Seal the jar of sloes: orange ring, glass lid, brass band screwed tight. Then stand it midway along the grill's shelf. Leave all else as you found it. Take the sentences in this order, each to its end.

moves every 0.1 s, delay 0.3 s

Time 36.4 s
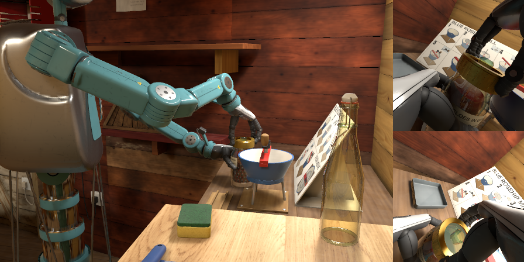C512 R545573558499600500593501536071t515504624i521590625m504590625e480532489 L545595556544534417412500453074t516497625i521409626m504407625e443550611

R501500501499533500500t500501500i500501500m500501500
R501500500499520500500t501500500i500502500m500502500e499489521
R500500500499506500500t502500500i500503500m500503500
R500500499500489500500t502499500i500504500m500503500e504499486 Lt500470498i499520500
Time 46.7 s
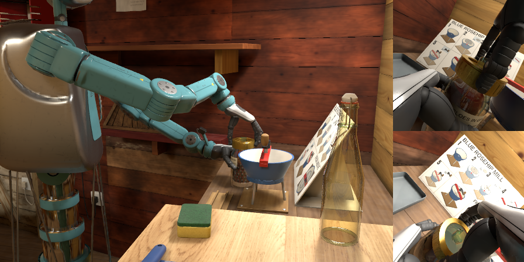C512 R545574558499600501599501485071t515503625i522590626m504590625e480530500 L545595556544534417412500453074t516497625i521409626m504407626e443550611

R501500500500479500500t501498501i500504500m500504500
R500500499500466500500i500502500
R499501499500458501500
R499501500500454501500
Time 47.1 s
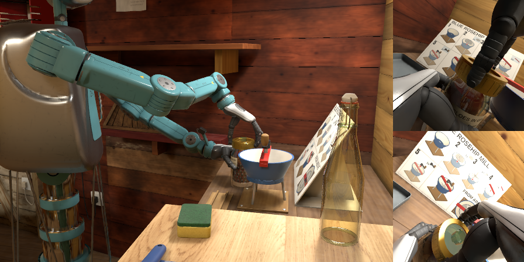C512 R545574558500600500595500468077t514500624i522592626m504592625e479528506 L545595556544534417412500453074t516497625i521409626m504407626e443550611

R499501500501453500500m500502500e504497468
R499500500501452500500t500499499i500501500
R500499499501452501500i500502500
R500499500501453501500
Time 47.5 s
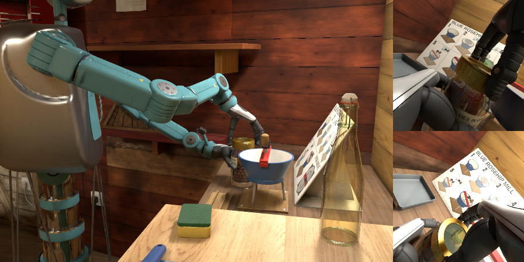C512 R545574558500600499598501522081t515498625i522594626m504595625e481530492 L545595556544534417412500453074t516497625i521409626m504407626e443550611

R501499500501455500500m500499500
R500499500501458500500t500505500i499497500m500495500
R500500500501464500500i499492500
R500499501501475500500t500505500i500497500m500495500
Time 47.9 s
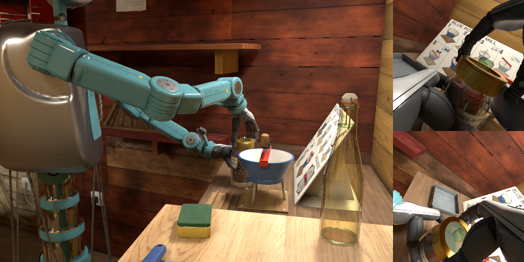C512 R545575558499600499562501578084t515498624i522596626m504597625e483527486 L545595556544534417412500453074t516497625i521409626m504407626e443550611

R500500500500488500500t500502500i500502500m501500500
R500500499499505500500t500508501i500498501m501498500
R501500499499520500500t500519500i500489501m500494500
R500501500500532500500t501531497i500480500m500489499
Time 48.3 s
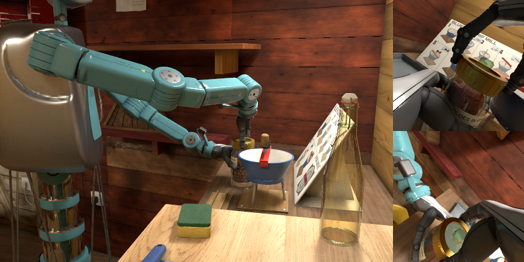C512 R545574558500600500517500599075t515502624i521592626m504592625e484521496 L545595556544534417412500453074t516497625i521409626m504407626e443550611

R500501501500541500500t502531497i499479500m500488499e494520473
R500501501500545500500t502532496i499479499m500487499
R501501501501547500500t502531496i499480499m500488499 Li500521500
R501501501501547499500t502530496i499481499m500489499
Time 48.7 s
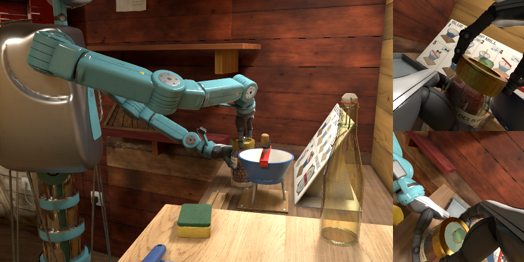C512 R545574558500600499539501592071t515506625i521592626m504591625e483525490 L545595556544534417412500453074t516497625i521409626m504407626e443550611

R501501501500547500500t502529497i499483500m500490499e498502517
R502501501500548500500t502528497i499485500m500491499
R502501500500548500500t502524498i500487500m500493499
R502500500500544499500t501512500i500494500m500497500
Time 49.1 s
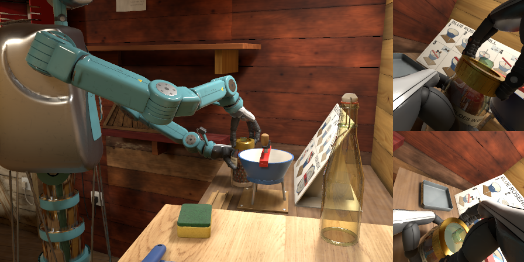C512 R545574558500600500587500550070t515505625i521590626m504590625e481530487 L545595556544534417412500453074t516497625i522409626m504407626e443550611

R502500500499537499500t500501500i500501500m500501500
R502500500499525500500t501500500i500502500m500502500
R501500500499512500500t501500500i500503500m500503500
R501500499500496500500t501500500i500503500m500503500
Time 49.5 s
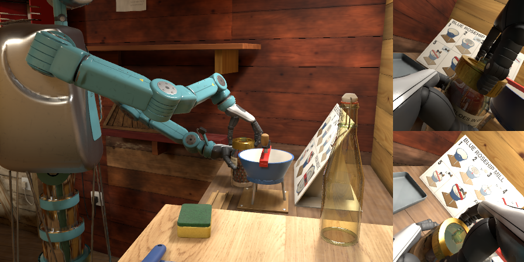C512 R545575558499600501599501486071t514503625i521590626m504589625e480530500 L545595557544534417412500453074t516497625i522409626m504407626e443550611

R500500499500481500500t501499500i500504500m500504500e505503478
R500501499500468500500t502497501i500504500m500505500
R499501499500459501500t501496500
R499501499500454501500
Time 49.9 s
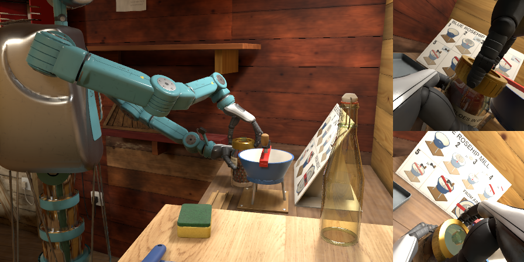C512 R545574559500600500595500468077t514500624i521593626m504592625e479529506 L545595557544534417412500453074t516497625i522409626m505407626e443550611

R499500500500452501500t500499500
R499500500500452500500
R500500500501453500500
R500500499501454501500t500501500
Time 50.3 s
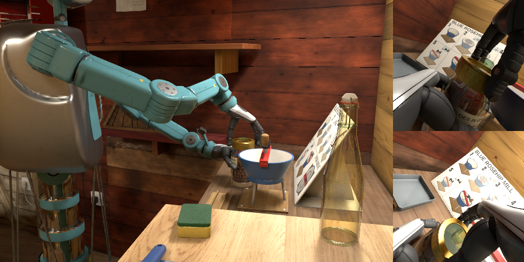C512 R545575558500600500598500520085t515496624i521597626m504597625e481530492 L545595556544534417412500453074t516497625i522409626m505407626e443550611

R500499499501454501500
R500499500501457500500t500504500i500497500m500495500
R501499500501463500500t500504500i500492499
R500500500500474500500t500504500m500495500
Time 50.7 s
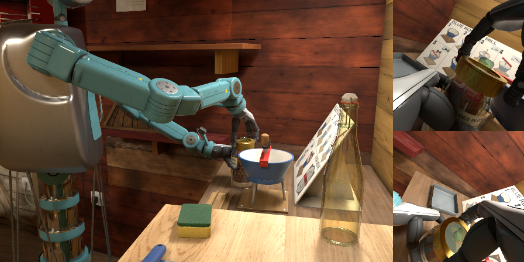C512 R545575558500600499564501577085t515496625i521597626m504597625e482528486 L545595556544534417412500453074t516497625i522409626m505407626e443550611

R499500500500487500500t500504500i500503500m500495500
Rt500504500
Rt500501500i500501500m501500500
Rt500509500i500488500m500496500 Lt501470498i499521500m499512500
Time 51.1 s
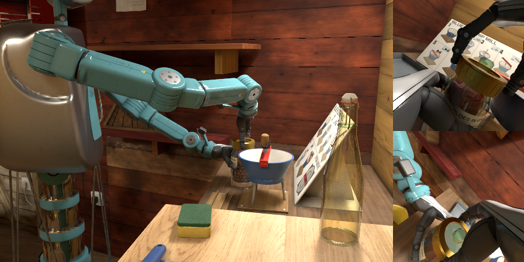C512 R545575558500600500517500599077t516501625i521592625m504592625e484522497 L545595557544534417412500453074t516497625i522409626m505407626e443550611

R501500500500502500500t500522499i500479499m500491499
R501500500500513500500t501533497i499476499m500487499
R500500499500525500500t501529498i499480499m500489499
R500501499500536500500t501526498i499482499
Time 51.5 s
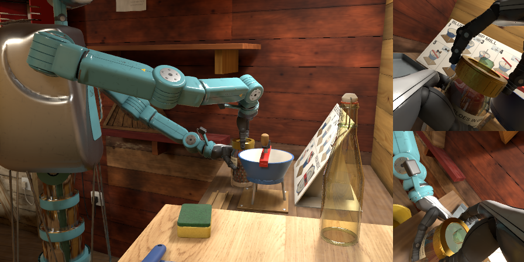C512 R545575558500600500514500599074t516503625i521593626m504592625e484521498 L545595557544534417412500453074t516497625i522409626m504407626e443550611

R501501500500543500500t501523498i499483499e495517478
R501501500500547500500t501521499i499485500m501491500
R501500500500547500500t501519499i499486500m501492500
R501500500500547499500t501518499i499488500
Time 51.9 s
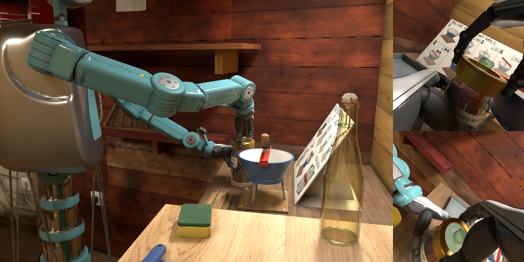C512 R545575558499600499544501590071t515505625i522590625m504590625e483526489 L545595556544534417412500453074t516497625i522409626m504407626e443550611

R501501500500547499500t500517499m500493499e498500520
R501501500500547500500t500516500i498489500m500494500
R502500500500546500500t500512500i499492500m500496499
R502500500500541500500t500504500i500498500m500499500
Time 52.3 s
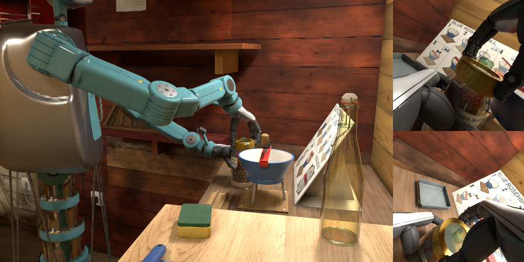C512 R545575558499600500590501544071t516504625i522590625m504590625e481531488 L545595557544534417412500453074t516497625i522409626m504407626e443550611

R501500500500533500500t500501500i501501500m500501500
R500500500500520500500t501500500i500503500m500502500
R500500500500505500500t501500500i500503500m500503500
R501500500500488500500t501499500i500503500m500503500
